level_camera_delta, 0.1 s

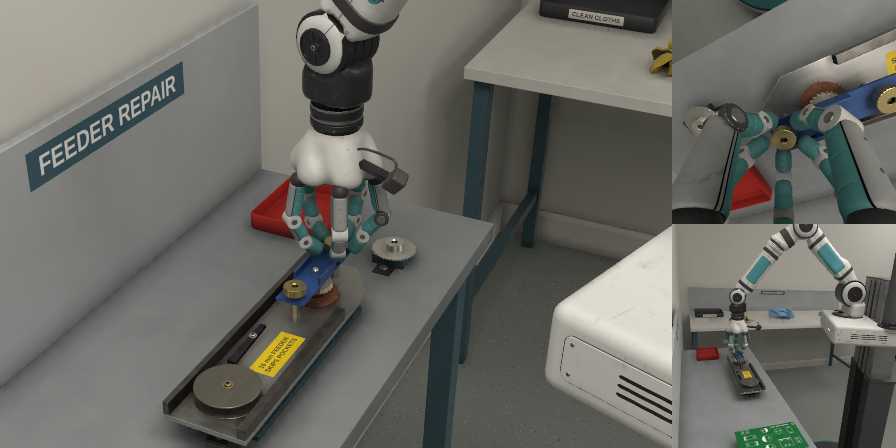R 10 638 1070, 0 100 0, -97 0 22, 31, tips 0 -24 147, 23 -7 146, 13 19 146, -14 19 147, -23 -8 147. Base. Camera 725, 1 50 87, 100 -2 0

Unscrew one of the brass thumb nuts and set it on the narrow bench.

R500500500500552500501t500500500i500500501m500500500r500500500l501500500
